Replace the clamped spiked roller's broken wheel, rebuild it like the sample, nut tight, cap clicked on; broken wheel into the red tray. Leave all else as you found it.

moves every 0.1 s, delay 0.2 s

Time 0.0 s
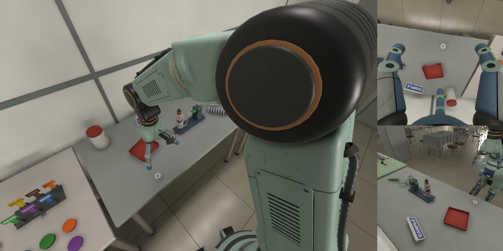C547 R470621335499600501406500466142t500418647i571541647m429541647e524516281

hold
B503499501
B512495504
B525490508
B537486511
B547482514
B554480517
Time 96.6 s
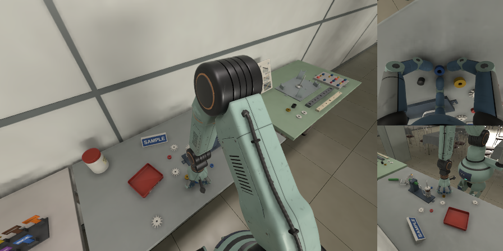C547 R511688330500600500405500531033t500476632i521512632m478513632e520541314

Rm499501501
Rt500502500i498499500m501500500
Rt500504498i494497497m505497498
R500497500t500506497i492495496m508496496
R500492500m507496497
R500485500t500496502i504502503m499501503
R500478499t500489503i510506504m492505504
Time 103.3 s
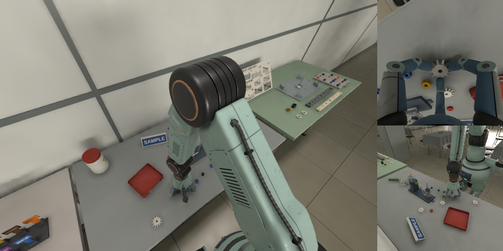C547 R493685320500600500405500530034t500475632i522513632m479513632e509538305

R500503500t500503499i496498498m504497498
Rt500497500i501501500m498501500
Rt500493501i505503501m494503501
Rt500493501i506503501m493503501
Rt500495500i507504501m493503501
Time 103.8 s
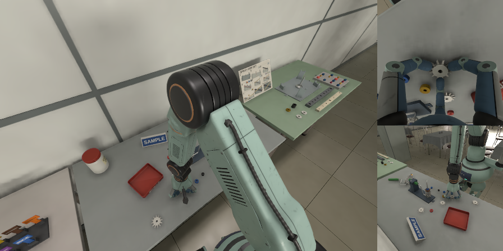C547 R493688320500600500405500530035t500474632i522513631m478513631e508540307

Rt500498500i503502501m497502501
Ri502501501
Rm499501501
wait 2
R500497500
R500492500
R500485500m501500500
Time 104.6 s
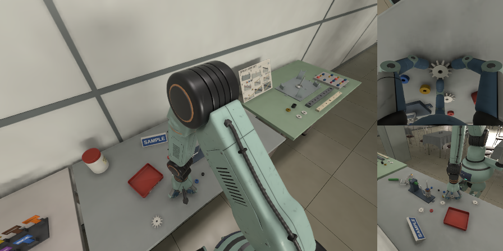C547 R493688320500600500405500530048t500468633i528516633m472516632e508541307

R500479501i499500500
R500471503
R501463507t500504500i495497500m504497500
R504456516
R506453526m505497500
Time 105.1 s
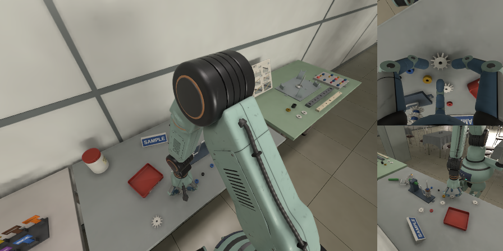C547 R493678320500600500405500530048t500468633i528516633m472516633e512533302

R507453534i496498499m504497500
R508456540t500503500i499499499m501500499
R510461544t500505499i496498498m503499498
R511465548t500504500i498499500m501499500
R511470551t500501499i497498499m503498499
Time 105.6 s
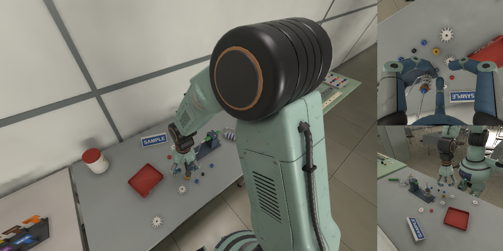C547 R496654335500600500405500530037t500472633i522513633m478513633e525521292

R511478550t500498501i501500501m499500501
R509491540t500501499i497498499m503499499
R506502527t500501501i501501501m500500501
R503507514
R501509505
